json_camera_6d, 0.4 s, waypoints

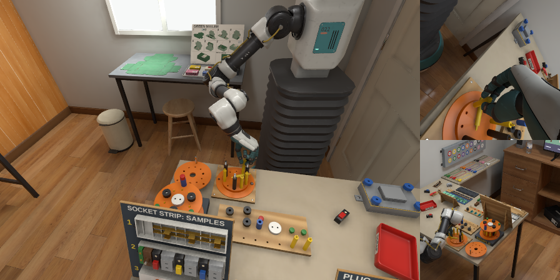R 131 81 821, -6 89 46, 100 9 -3, 4, tips 15 37 124, 24 56 126, 6 55 125, -10 40 63, -21 39 57. Base. Camera 685, -4 -76 -65
{"arm": {"position": [0.131, 0.081, 0.821], "rotation": [0.064, -0.456, 0.888, 0.996, 0.085, -0.028], "gripper": 0.004, "thumb": [0.015, 0.037, 0.124], "index": [0.024, 0.056, 0.126], "middle": [0.006, 0.055, 0.125], "ring": [-0.010, 0.040, 0.063], "little": [-0.021, 0.039, 0.057]}, "base": [0.000, 0.000, 0.000]}

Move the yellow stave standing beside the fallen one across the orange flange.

{"arm": {"position": [0.131, 0.061, 0.808], "rotation": [0.078, -0.460, 0.885, 0.995, 0.092, -0.040], "gripper": 0.000, "thumb": [0.016, 0.044, 0.122], "index": [0.023, 0.053, 0.124], "middle": [0.006, 0.053, 0.124], "ring": [-0.010, 0.041, 0.059], "little": [-0.021, 0.040, 0.054]}, "base": [0.000, 0.000, 0.000]}
